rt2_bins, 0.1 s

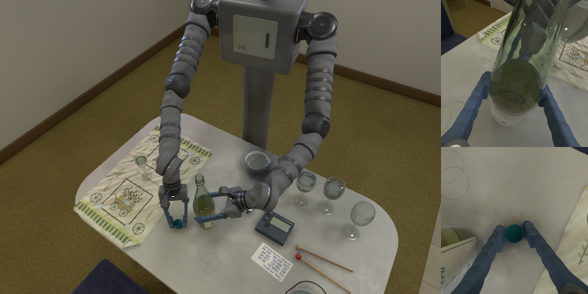R 763 -45 22, 34 18 -92, 46 -89 0, 31. L 706 39 101, 20 -82 -53, -97 -23 0, 78. Camera 1149 351 1061, -58 -29 -76, -41 91 -4

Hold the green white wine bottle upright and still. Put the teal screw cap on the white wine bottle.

0 128 128 137 128 128 128 210 128 128 128 128 128 128 132
